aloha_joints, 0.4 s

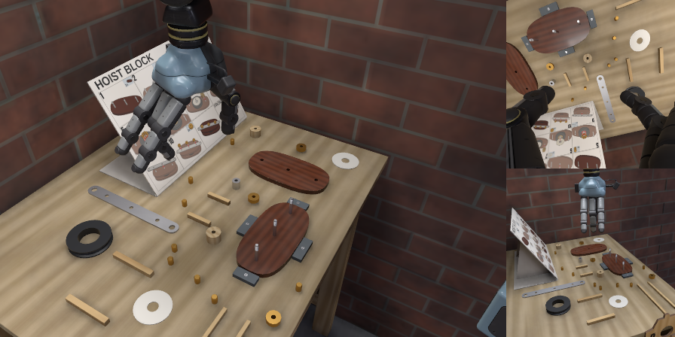R joints -20 31 7 97 -4 52 -57, 677 292 263, 0 0 -100, 7 100 0, 103, tips 0 -68 176, 30 125 157, 0 58 178, -30 125 157. Torso joints 621. Camera 160 645 688, 56 -54 -63, -68 -73 2
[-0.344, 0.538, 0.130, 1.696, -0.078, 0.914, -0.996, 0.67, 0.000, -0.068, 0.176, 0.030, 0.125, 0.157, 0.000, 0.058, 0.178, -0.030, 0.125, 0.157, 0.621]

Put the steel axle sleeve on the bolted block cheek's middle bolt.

[-0.309, 0.573, 0.114, 1.713, -0.083, 0.860, -1.010, 0.47, 0.000, -0.054, 0.176, 0.030, 0.125, 0.156, 0.000, 0.039, 0.178, -0.030, 0.125, 0.156, 0.621]
